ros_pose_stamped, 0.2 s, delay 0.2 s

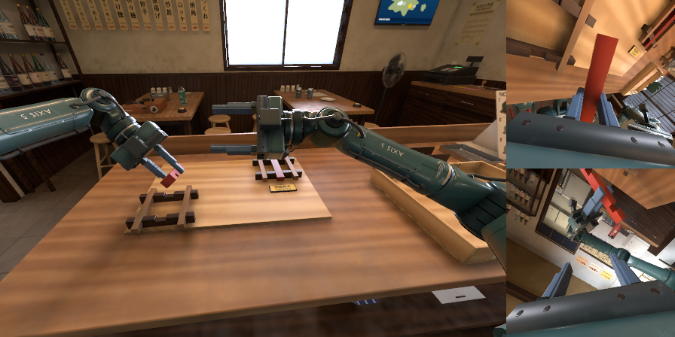R 480 -36 288, 22 98 0, -70 15 -70, 70. L 547 76 160, -27 -63 -73, 24 -78 58, 25. Base. Head -13 31. Camera 117 -20 415, 84 -19 -52, -22 -97 0
right_pose: {position: {x: 0.4802, y: -0.0357, z: 0.2879}, orientation: {x: -0.620, y: 0.342, z: 0.200, w: 0.677}}
right_gripper: {position: 0.0701}
left_pose: {position: {x: 0.5466, y: 0.0765, z: 0.1598}, orientation: {x: 0.927, y: 0.072, z: -0.172, w: 0.325}}
left_gripper: {position: 0.0252}
base: {forward: 0.0000, left: 0.0000, turn_left: 0.000}
head: {pan: -0.226, tilt: 0.541}

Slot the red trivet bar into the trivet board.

right_pose: {position: {x: 0.4775, y: -0.0471, z: 0.2878}, orientation: {x: -0.619, y: 0.343, z: 0.201, w: 0.677}}
left_pose: {position: {x: 0.5603, y: 0.0967, z: 0.1237}, orientation: {x: 0.974, y: 0.023, z: -0.104, w: 0.198}}
left_gripper: {position: 0.0000}
base: {forward: 0.0000, left: 0.0001, turn_left: 0.000}
head: {pan: -0.224, tilt: 0.541}
